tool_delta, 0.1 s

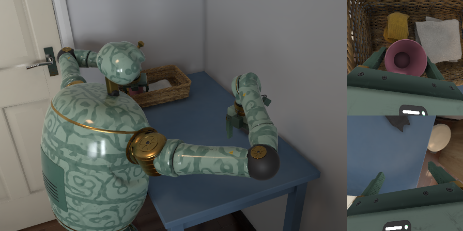R 198 748 1044, 0 100 0, 65 0 -76, 110. L -220 836 1624, -3 82 56, 100 0 6, 92. Base. Camera 1707, -2 52 85, 100 5 0

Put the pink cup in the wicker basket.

R500500500 L504500495 B500500500
